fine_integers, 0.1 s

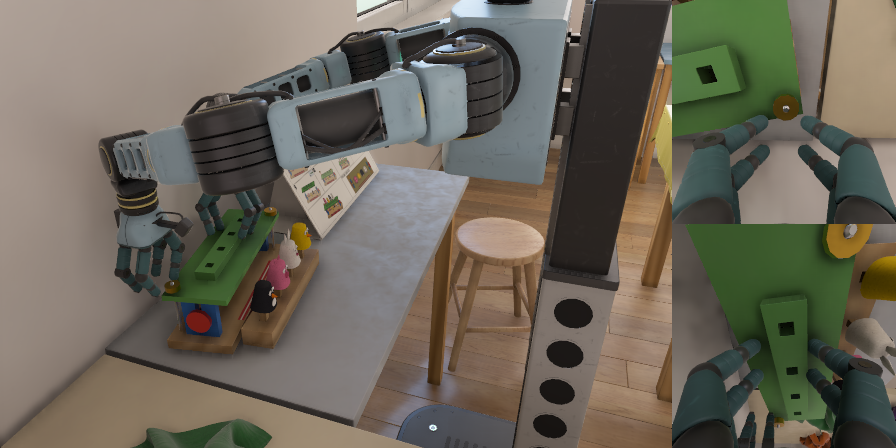R 514 106 124, -3 24 -97, -100 -9 1, 47, tips 19 -32 131, 19 32 131, -19 33 131, -19 -32 131. L 546 295 119, 0 0 -100, 0 100 0, 33, tips 18 25 131, 19 -24 131, -19 -24 131, -19 24 131. Base. Camera -39 902 631, 34 -81 -47, -93 -37 -3
51399,10638,12442,-21871,20063,2811,4709,1898,-3167,13102,1857,3161,13098,-1857,3322,13130,-1857,-3163,13097,54577,29518,11902,-46,31381,-22,3256,1846,2471,13081,1857,-2406,13050,-1857,-2382,13092,-1857,2402,13120,0,0,0

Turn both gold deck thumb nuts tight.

51597,10624,12361,-21829,20084,2798,4885,1916,-3375,13118,1857,3185,13100,-1857,2522,13030,-1857,-3173,13090,54631,29512,11829,-58,31385,-15,3698,1844,2527,13088,1857,-2838,13143,-1857,-2529,13105,-1857,2549,13133,6,2,-2
